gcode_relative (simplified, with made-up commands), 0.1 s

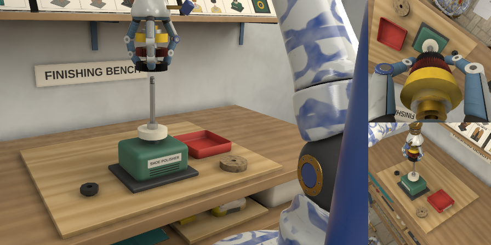R 554 34 292, 0 -1 -100, -7 100 -1, 63, tips 0 -39 146, 37 20 146, -32 19 146. Base. Camera -166 352 393, 83 -47 -30, -49 -87 2

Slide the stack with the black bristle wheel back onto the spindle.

G91 G1 X0.2 Y-0.5 Z-5.7 A0.0 B0.0 C0.0 S48.3
